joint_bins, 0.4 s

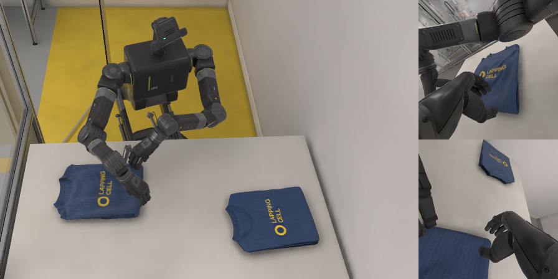R joints 84 34 -36 61 70 -97 -35, 641 -301 899, -10 -12 -99, 63 76 -15, 40, tips 15 20 124, 21 74 126, 4 74 125, -12 75 122, -28 77 110. L joints 83 -9 -59 78 65 -71 -3, 479 -239 898, 3 -15 -99, -21 97 -15, 40, tips 15 -19 124, 21 -74 125, 4 -74 125, -13 -74 122, -28 -77 109. Torso joints 167. Base. Camera 1646 -548 2465, -57 31 -76, 40 91 8

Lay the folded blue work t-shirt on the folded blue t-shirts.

121 127 127 128 128 134 121 106 128 128 128 128 128 128 128 128 128 128 128 128 128 128 128 131 138 111 129 140 146 127 105 128 128 128 128 128 128 128 128 128 128 128 128 128 128 128 128 128 128 128
